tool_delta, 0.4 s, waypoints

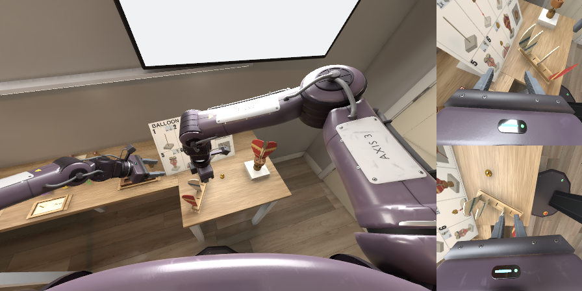R -53 535 285, 3 100 1, 38 0 -93, 20. L -267 560 344, 57 69 44, 62 0 -79, 68. Base. Camera 738, 0 76 65, 100 0 0

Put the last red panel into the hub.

R426517520498501558500 L499500500500500500500 B500500500
